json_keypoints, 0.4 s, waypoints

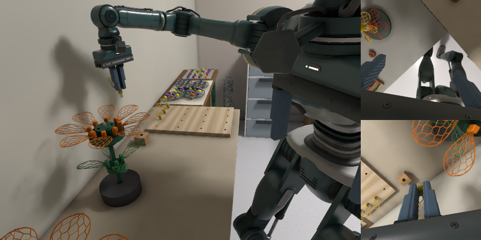R 505 -347 286, 0 0 -100, 87 50 0, 9. L 312 236 345, 0 0 -100, -1 -100 0, 110. Base. Camera 512 404 518, -23 -86 -46, -95 30 -9
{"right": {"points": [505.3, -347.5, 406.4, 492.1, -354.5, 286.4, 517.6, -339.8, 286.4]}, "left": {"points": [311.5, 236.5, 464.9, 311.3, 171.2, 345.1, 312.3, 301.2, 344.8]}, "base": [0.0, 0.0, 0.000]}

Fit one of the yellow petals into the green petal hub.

{"right": {"points": [561.7, -247.7, 438.8, 549.3, -252.9, 318.8, 574.8, -244.1, 318.8]}, "left": {"points": [311.7, 236.5, 464.8, 311.4, 171.1, 345.0, 312.4, 301.1, 344.6]}, "base": [-0.3, -0.1, 0.000]}
